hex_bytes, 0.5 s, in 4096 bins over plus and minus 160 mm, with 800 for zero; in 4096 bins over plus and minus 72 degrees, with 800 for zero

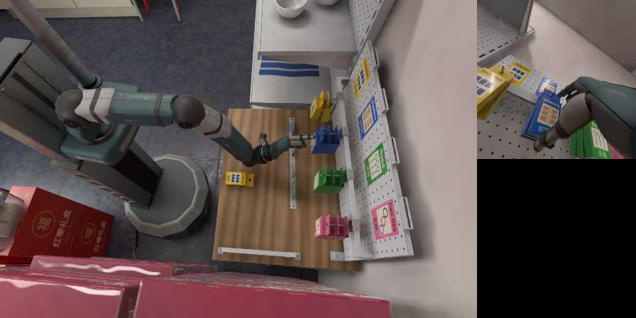R 192 806 422, 100 6 8, 7 -98 -19, 67, tips 15 -9 124, 15 103 125, 7 43 74. Base. Camera 981, -7 91 41, 100 7 0

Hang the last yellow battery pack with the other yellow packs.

70F6E63C19F67147C34B6800800800800800800800800800800800800
